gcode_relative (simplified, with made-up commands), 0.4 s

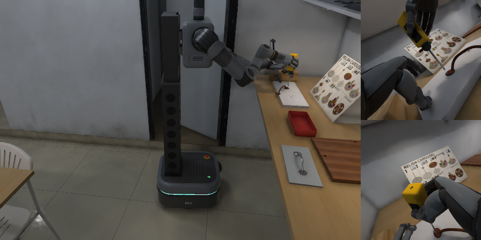R 670 117 193, 68 50 -54, 62 -78 6, 36, tips 20 18 124, 26 71 125, 6 71 124, -15 70 121. L 679 204 58, 51 -38 -77, -61 46 -64, 70, tips 17 -3 121, 27 -89 125, 6 -89 125, -13 -40 66. Base. Camera -16 -1586 702, -2 88 -48, 100 2 -1

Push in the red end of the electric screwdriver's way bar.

T1 G91 G1 X0.1 Y-0.7 Z4.2 A0.0 B0.0 C0.0 S21.2
T1 M100 (thumb) 1.4 0.5 0.1
T1 M100 (ring) 0.0 -1.0 0.4
T2 G91 G1 X0.0 Y0.0 Z0.0 A0.0 B0.0 C0.0 S81.7
T2 M100 (thumb) -1.5 2.9 -0.7
